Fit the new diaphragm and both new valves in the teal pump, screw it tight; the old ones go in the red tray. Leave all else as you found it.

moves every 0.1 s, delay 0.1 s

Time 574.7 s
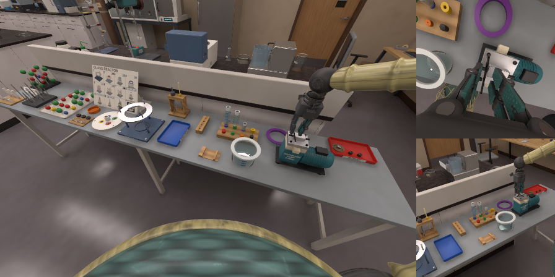C545 R607617377500600500596500471024e662511282 E500546

hold
hold
R499504500500499500500
R498507500500498500500
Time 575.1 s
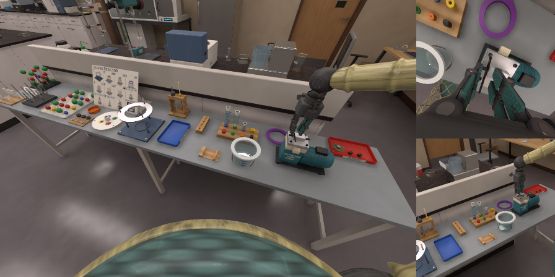C545 R607616378500600500597500477024e663511282 E500546

R499508499
R501507499
R501505499
R500503500500500500476
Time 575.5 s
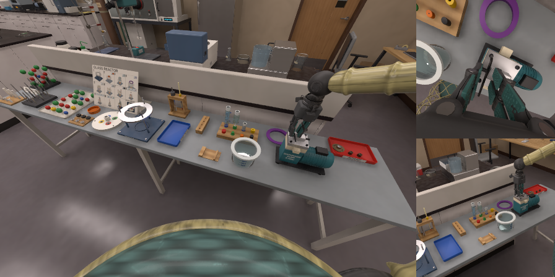C545 R607620377500600500598500479024e663512283 E500546

hold
hold
hold
R498499500500504500500
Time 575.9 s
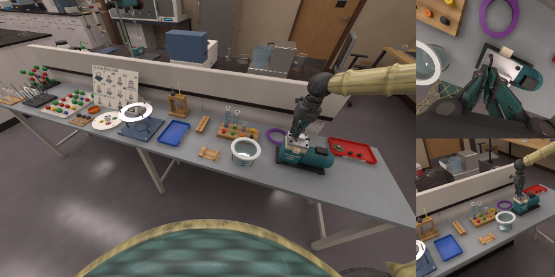C545 R607621377500600499598500479004e663513283 E500546

R493499504497523501500e491494510
R487498509494544503500e483487518
R485499512496554502500e478481518
R487500514499556500500e476478514
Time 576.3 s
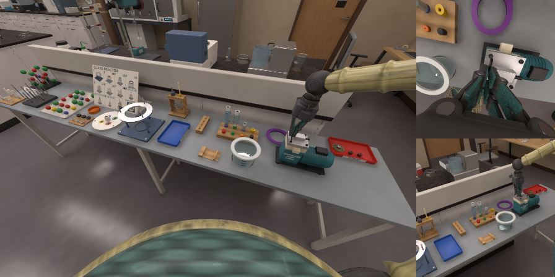C545 R604620380496600494580500440004e656508289 E500546

R490500516501556500500e475477512
R494500517501556500500e473476512
R498500518501556499500e470474512
R501501518501556499500
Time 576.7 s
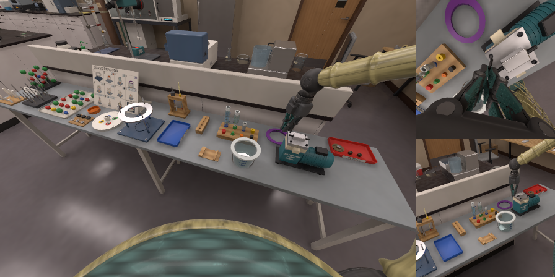C545 R600620386492600498519499402004e648501294 E500546

R505500517501556499500
R508500516501556499500
R512500514500556498500e458476513
R514501511500556498500e457478514
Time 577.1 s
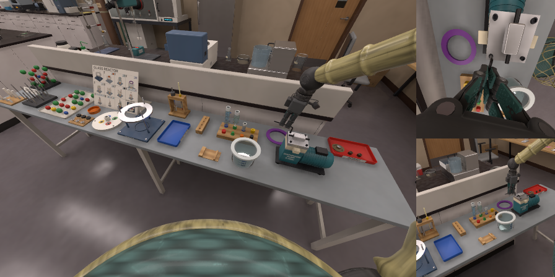C545 R602620393493600504439499421004e633490299 E500546

R516500507500555499500e456479513
R518500504500555499500e454480514
R518500500500555499500e452483514
R517500497499555498500e452485514
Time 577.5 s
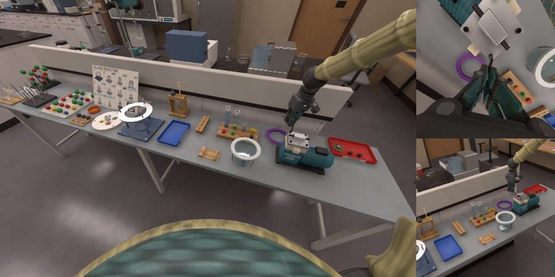C545 R610621397499600507400499503004e611480306 E500546

R516500493499555498500e451488514
R515500489500555499500
R512500486500555499500
R509500484499556499500
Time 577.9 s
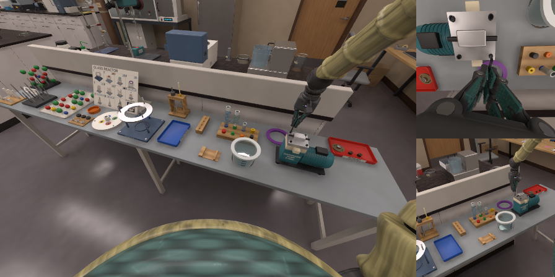C545 R617621394504600505436499576004e592475311 E500546

R505500483499555499500
R502500482499555499500
R498500482499555499500e451503513
R494499483499555499500e452505513
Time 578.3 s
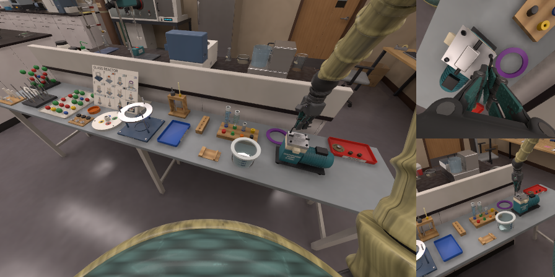C545 R619621387506600501504499600004e577475314 E500546

R491499484498555499500e451508514
R488500486498555499500
R485500489499555500500
R483500492500555500500
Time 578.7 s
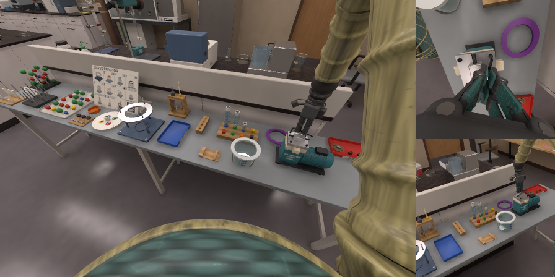C545 R616621380505600495577500564004e557478320 E500546

R482500496500555500500
R481500500499556500500
R482500504499555501500
R483500506500552501500e470518508
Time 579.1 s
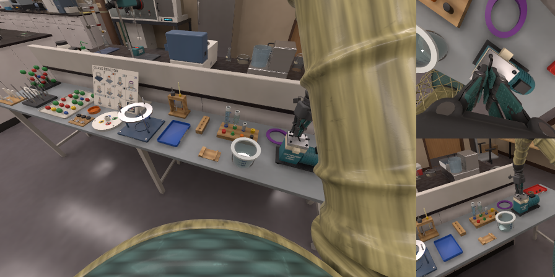C545 R608621378500600493599499486004e537486325 E500546

R488501506501539500500e488507502
R494501504501523500500e503497498
R498500502500510501500e508495498
hold
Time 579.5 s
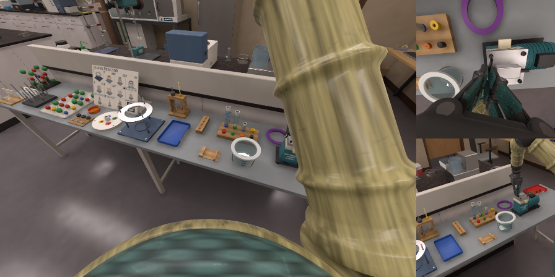C545 R603621380496600495574499433004e529490327 E500546

hold
hold
hold
hold
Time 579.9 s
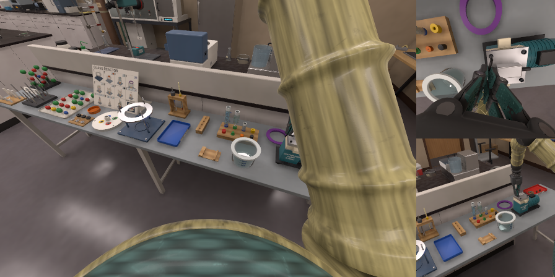C545 R603621381495600495573500431004e530489326 E500546

R500500500
hold
hold
R500500500500500500518
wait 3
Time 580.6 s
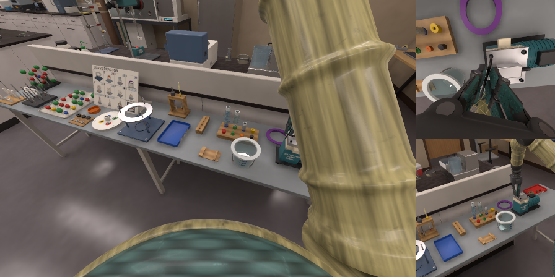C545 R603621381495600494573500431022e530489326 E500546

R500497499
R500492500
R500490499502494499500
R499492497505483496500
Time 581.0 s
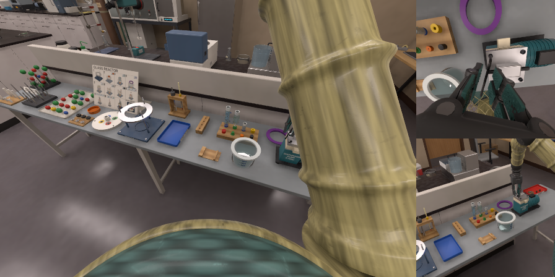C545 R603620381495600494573500431024e530489326 E500546

R499495496505469496500
R500497498503455498500
R501500499501447500500
R501501500500445501500
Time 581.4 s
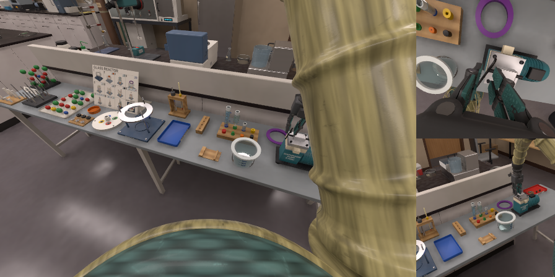C545 R603617380501600500595499469024e535481320 E500546

R500499500500445500500
R499498500500445500500
R499499500500445500500e546486485
R500500500500445500500
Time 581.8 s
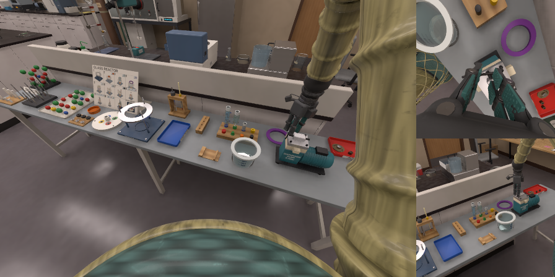C545 R603617379500600500587500550024e552473313 E500546

R501500500499446500500
R500499500499446500500
R499500500500445500500e549495486
R500500500500445501500
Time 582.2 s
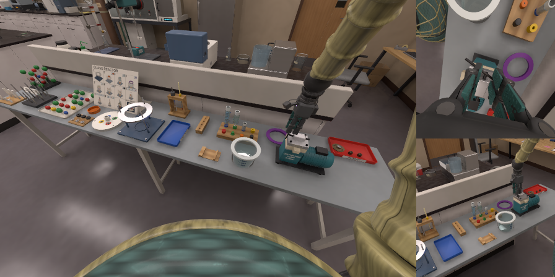C545 R603617380501600500523500597024e571468307 E500546

R501500499500445501500
R500500500500445500500
R499499500500445500500
R499499500500445500500e546509487
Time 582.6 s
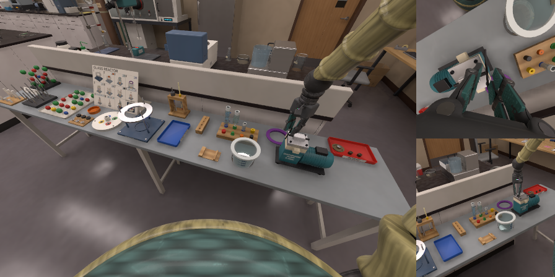C545 R603617380500600500435500576024e596469300 E500546

R500500499500445500500
R500500500500446500500e546514488
R499500500500446500500
R499500500500445500500
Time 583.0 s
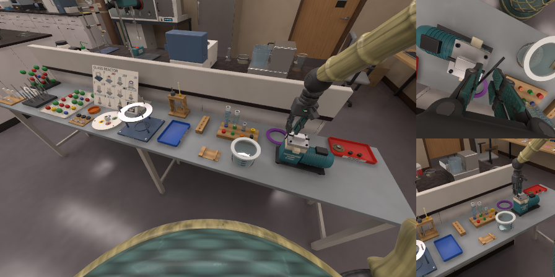C545 R603617379500600500401500513024e611473296 E500546

R500500499500445500500e545522490
R500500500500445500500
R500500500500445500500e541526491
R499500500499445500500
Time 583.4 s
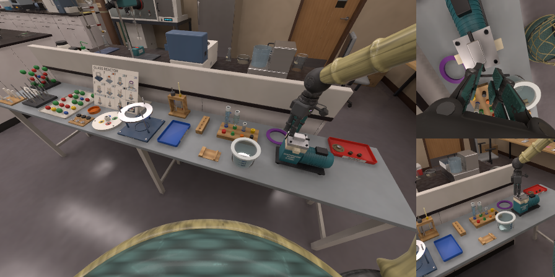C545 R603617380500600500423500436024e630482291 E500546

R499500500500445500500e535528493
R499500500500445500500
R500500499500445500500e530528494
R499500499500445500500
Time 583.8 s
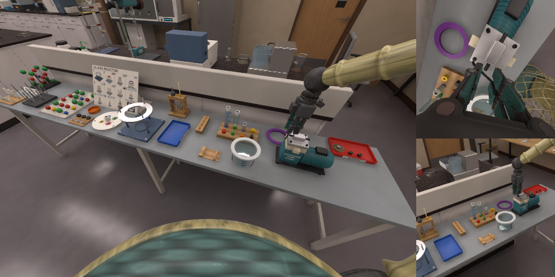C545 R603617380500600500496500400024e645493288 E500546

R499500500500450500500e522524496
R499500500500459500500
R499500500500470500500
R499499500500481500500
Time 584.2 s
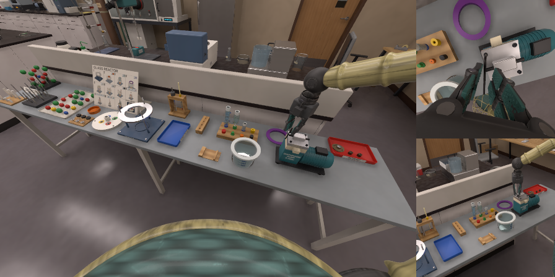C545 R603617380500600500564500423024e655504286 E500546

R499499499500490500500
R499500499500496500500
hold
hold
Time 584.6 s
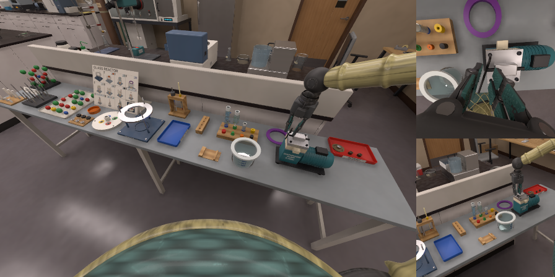C545 R603617379500600500577500437024e657505286 E500546

hold
hold
R499499500
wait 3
R498503501500501500500
R498507501
R499508500500501500500
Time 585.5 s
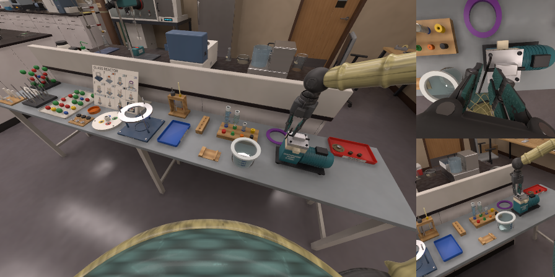C545 R603617380500600500577500436024e656505287 E500546

R500507499e502505502
R500505499
R500503500500500500476
hold
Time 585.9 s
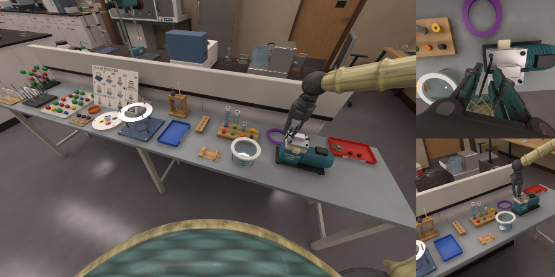C545 R603621380500600500576500435024e656507288 E500546

hold
hold
hold
hold
R500499501497500502500
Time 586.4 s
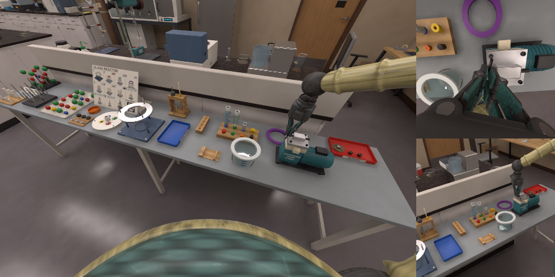C545 R603621380500600500576500435004e657507288 E500546

R500498503494503505500
R496499507496521504500
R492500511499540502500
R491501514501549499500e479481510
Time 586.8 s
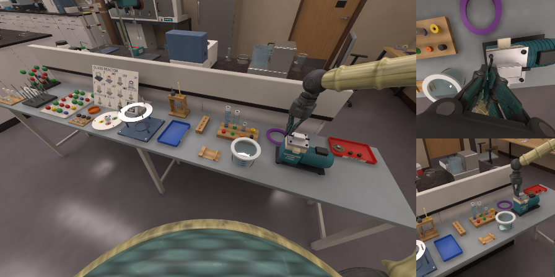C545 R602620381495600495567500426004e656508290 E500546

R494501515501550499500
R497500516501550500500
R500500517501550500500
R503500516500551500500
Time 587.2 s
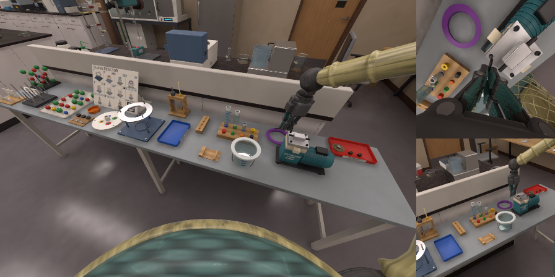C545 R600620388493600500500500400004e646499295 E500546

R506501515500551499500e469479512
R509501513501550499500
R511500511501550499500
R513500509500550499500
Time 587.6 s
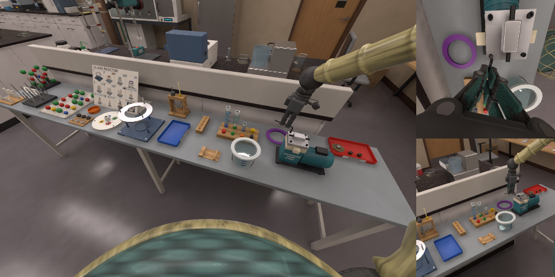C545 R603621394494600504431499428004e632490300 E500546

R514500507500549499500
R514500503500544498500
R513500501500540498500e466486509
R512500499500538499500
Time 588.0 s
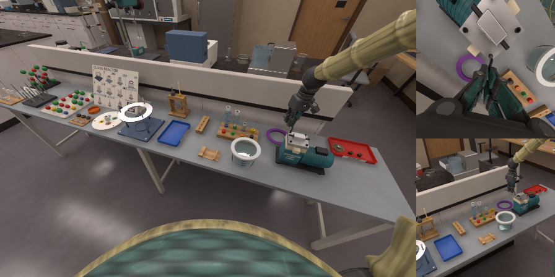C545 R609621397498600507400499492004e617482305 E500546

R512500497500537499500
R511500495500537499500
R510500494500537499500
R509500493500537499500
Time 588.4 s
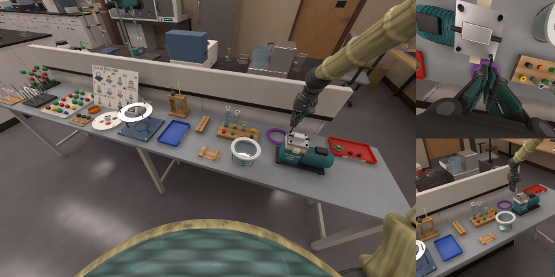C545 R614621396503600506415499553004e601477309 E500546

R508500491499537499500
R507500490499537499500e469496509
R506500489499537499500e469497508
R504500488499538499500e467498509
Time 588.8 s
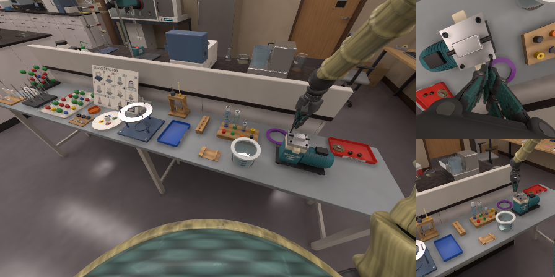C545 R618621392506600503456499590004e588475312 E500546

R502500488499538499500
R500500488499537499500
R499500487499538500500
R497500487499539500500
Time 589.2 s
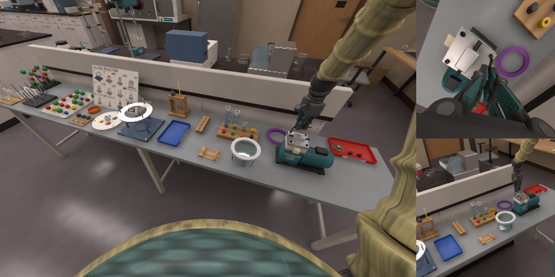C545 R619621387507600500504500600004e578475314 E500546

R495500488499539500500
R493500489499539500500
R492500490500538500500
R490500491500539500500e471506507
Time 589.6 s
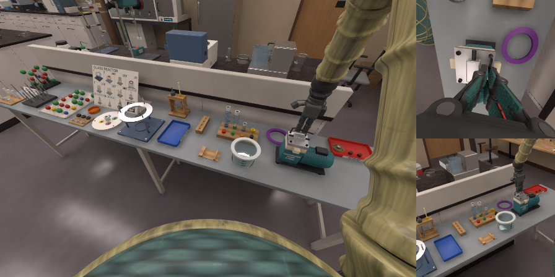C545 R617621382506600496562499578004e560477319 E500546

R489500492499540501500
R488500493500540501500
R487500495500540501500
R486500497500540501500
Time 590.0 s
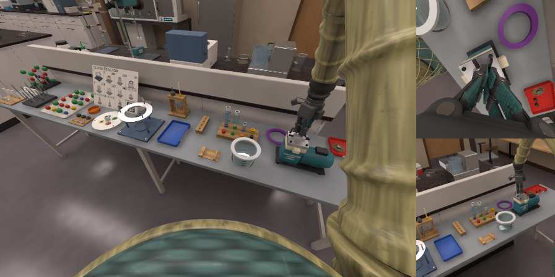C545 R613621379504600494592499540004e551479321 E500546

R487500498500538501500
R491500499501525501500
R495500500501512501500
hold
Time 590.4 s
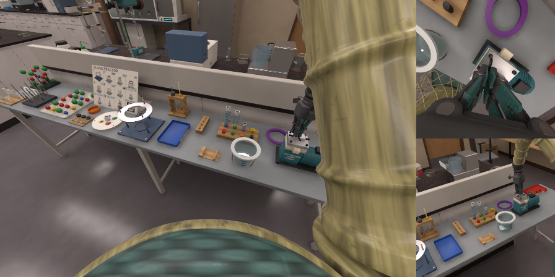C545 R609621378500600492600499495004e540484324 E500546

hold
R500500500501498500500
R502500499501492500500
R504500500501489501500
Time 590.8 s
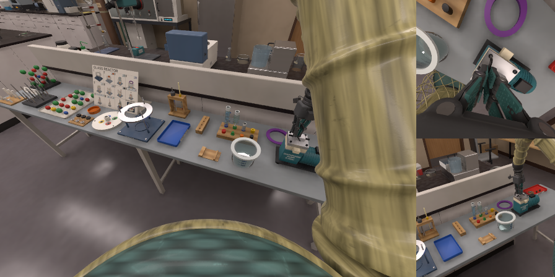C545 R609621378500600492600499495004e540484324 E500546

R504500500500488500500
R503500500500492500500
R501500500
hold
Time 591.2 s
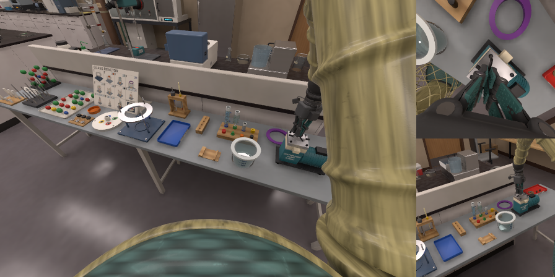C545 R611621378501600493600500509004e544482323 E500546

hold
hold
R500499500
R500498500
R500496500
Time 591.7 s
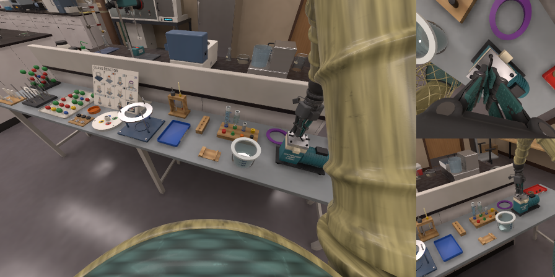C545 R611621378500600493600500510004e544482323 E500546

R500494500
R500495500
R500498499
hold
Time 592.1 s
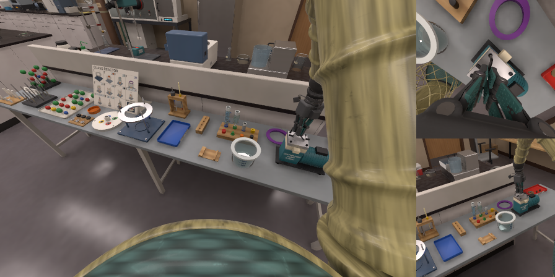C545 R611619378501600493600500510004e544481322 E500546

hold
R504489501500488500500
R508480501501475500500
R512483502501462501500
R515494504500451500500
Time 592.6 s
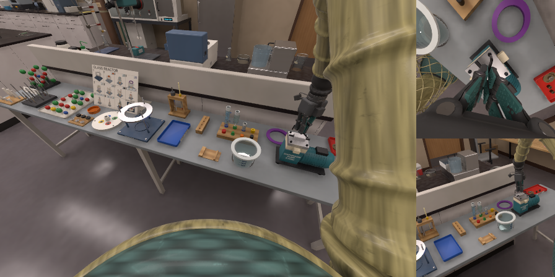C545 R613615378502600494596500527004e547478318 E500546

R516501507500446500500e548487486
R513501508500446500500e550488484
R510499507500446499500e549490483
R508498506501446499500e548492482
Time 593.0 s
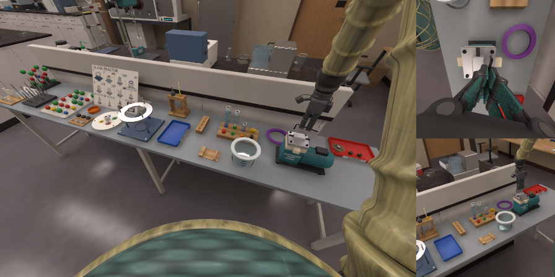C545 R619614381505600497550500587004e566472312 E500546

R505500506501446500500e548495481
R502501505500446500500e549497481
R498500503500446500500e549499479
R495499501500446500500
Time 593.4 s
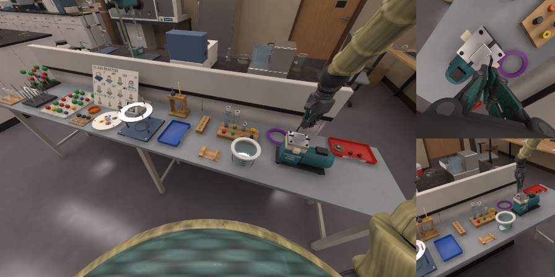C545 R621614384506600503461499592004e592469302 E500546

R492499499501445500500
R490499497501445500500
R488500494500446500500e550509477
R486501491500446500500e550513477
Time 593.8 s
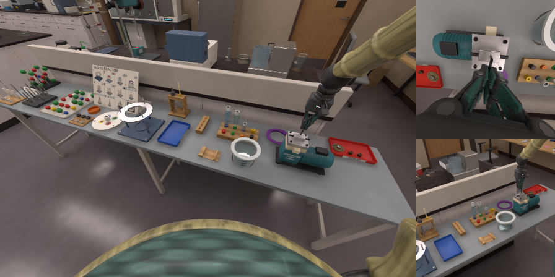C545 R618613383502600507410499543004e608470295 E500546

R486500488500446500500e549516476
R486500485500446500500e549519476
R487499483500446500500e548522477
R487500482500446500500e546525478
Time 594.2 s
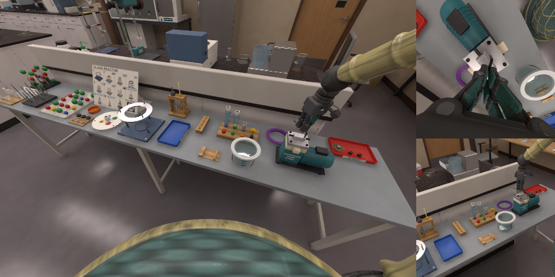C545 R613614378497600507407500464004e629477285 E500546

R489500482500446500500e544528480
R491501482500446500500e542530482
R494507482500446500500e539533487
R497512482500445500500e535535490
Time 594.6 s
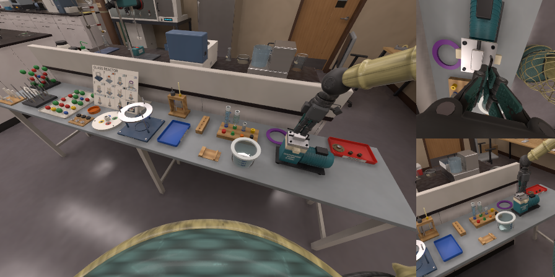C545 R608614371493600503462501407004e648488276 E500546

R501512483500445499500e532534491
R504509484500447499500e528532490
R504505486500455500500e522525490
R504501489500464500500e516519491
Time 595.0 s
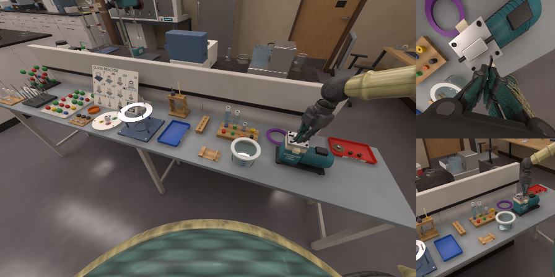C545 R608618363493600498542501409004e662503271 E500546

R504499494500476500500e510512494
R503500497500486500500e505507497
R501500499500493500500
hold
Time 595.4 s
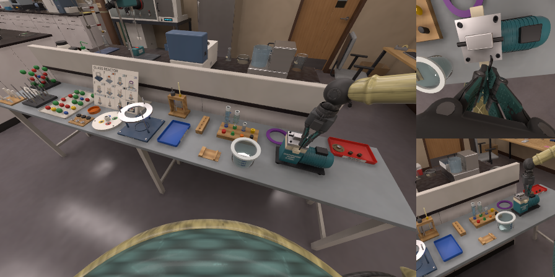C545 R610619360494600496574501432004e667509268 E500546

R499499500500500499500
hold
hold
hold
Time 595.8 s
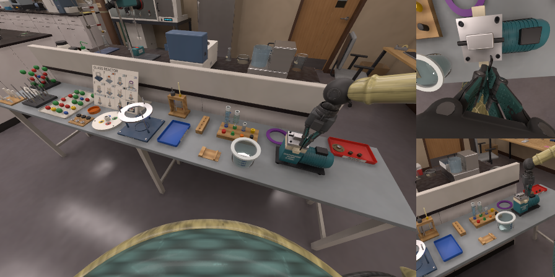C545 R610619360495600496575501434004e666509268 E500546

hold
R504500495500497499500
R509500492500495497500
R508500493
R503501497500499499500
